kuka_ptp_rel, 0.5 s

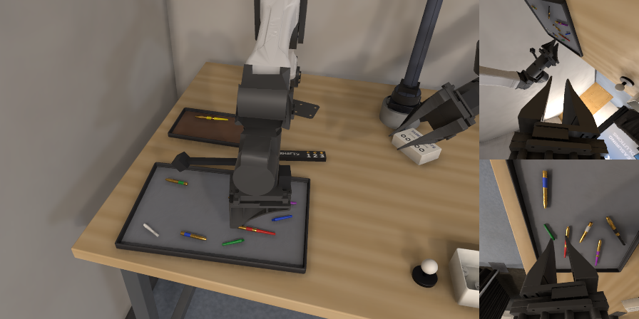R joints 16 43 62 73 90 -99, 521 -213 848, 3 1 -100, -91 -42 -3, 22. L joints 50 -24 150 -17 98 39, 295 14 943, 71 -63 -31, 39 72 -57, 26. Camera 958 12 1398, -69 -33 -64, -43 90 0

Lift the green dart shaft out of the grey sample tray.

R: PTP_REL {A1 5.72, A2 -0.54, A3 4.12, A4 -4.03, A5 8.76, A6 -9.52}
L: PTP_REL {A1 0.15, A2 -0.01, A3 0.00, A4 2.34, A5 3.72, A6 19.18}
L: GRIP(25.5)
